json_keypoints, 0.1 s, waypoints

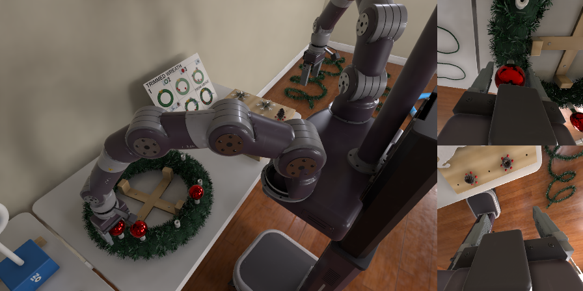R 316 -439 1066, 0 0 -100, 0 -100 0, 94. L 431 513 868, -1 0 -100, 15 -99 -1, 69. Base. Camera -81 602 1652, 48 -53 -70, -74 -67 0
{"right": {"points": [315.8, -439.0, 1186.4, 315.6, -381.9, 1066.4, 315.6, -495.9, 1066.4]}, "left": {"points": [432.1, 512.4, 987.6, 437.5, 469.1, 867.3, 424.6, 556.8, 867.8]}, "base": [0.0, 0.0, 0.000]}

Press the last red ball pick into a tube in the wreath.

{"right": {"points": [316.1, -439.8, 1185.8, 316.0, -382.7, 1065.9, 316.0, -496.7, 1065.8]}, "left": {"points": [431.9, 512.9, 987.6, 436.9, 469.0, 867.6, 424.7, 556.9, 867.7]}}
